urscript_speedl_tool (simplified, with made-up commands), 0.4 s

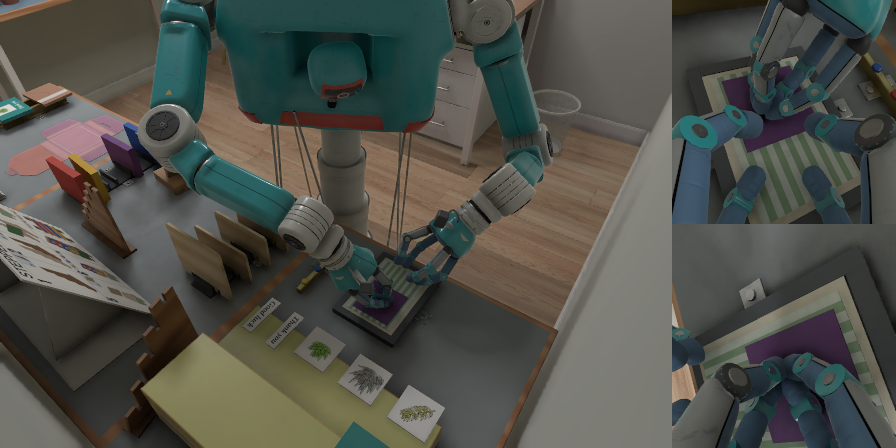R 64 661 508, 60 80 -7, -75 59 31, 0, tips 0 -6 124, 8 0 125, 0 6 124, -8 0 125. L 113 626 542, -74 62 -26, -67 -68 30, 40, tips 0 27 123, 27 0 123, 0 -27 123, -26 0 123. Camera 691, -2 68 73, 100 3 0

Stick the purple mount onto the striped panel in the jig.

right: speedl(in_tool([0.003, 0.010, 0.011, 0.01, 0.00, 0.00]), a=5)
right: rq_move(255)
right: set_thumb([0.000, 0.000, 0.000])
right: set_index([0.003, 0.000, 0.000])
right: set_middle([0.000, 0.000, 0.000])
right: set_ring([0.000, 0.000, 0.000])
left: speedl(in_tool([0.010, 0.004, -0.013, 0.00, 0.00, 0.00]), a=5)
left: rq_move(175)
left: set_thumb([0.000, 0.000, 0.000])
left: set_index([0.000, 0.000, 0.000])
left: set_middle([0.000, 0.000, 0.000])
left: set_ring([0.000, 0.000, 0.000])
